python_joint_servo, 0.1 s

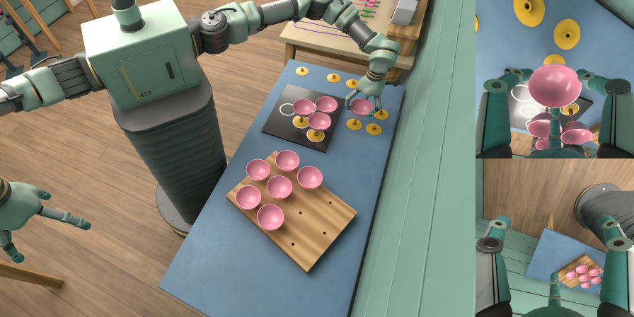R joints 122 58 -102 105 -114 125 58, 437 -329 386, 0 0 -100, -57 82 0, 142, tips 0 -82 147, 71 41 147, -71 41 147. L joints 79 94 -101 76 -106 82 -37, 280 699 111, 1 -1 -100, 99 11 1, 75, tips 0 45 146, 40 -23 147, -40 -23 146. Torso joints 384. Base. Camera 808 15 952, -52 15 -84, 39 92 -8
right.servo_j([2.135, 1.009, -1.777, 1.832, -1.984, 2.189, 1.017])
right.gripper.move(0.142)
right.move_thumb(0.000, -0.082, 0.147)
right.move_index(0.071, 0.041, 0.147)
right.move_middle(-0.071, 0.041, 0.147)
left.servo_j([1.385, 1.648, -1.759, 1.321, -1.857, 1.430, -0.654])
left.gripper.move(0.075)
left.move_thumb(0.000, 0.045, 0.146)
left.move_index(0.040, -0.023, 0.147)
left.move_middle(-0.040, -0.023, 0.146)
torso.move(0.384)
base.move(0.000, 0.000, 0.000)

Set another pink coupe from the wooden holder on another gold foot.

left.servo_j([1.375, 1.640, -1.773, 1.313, -1.837, 1.402, -0.647])
left.gripper.move(0.060)
left.move_thumb(0.000, 0.032, 0.143)
left.move_index(0.024, -0.014, 0.144)
left.move_middle(-0.023, -0.013, 0.143)
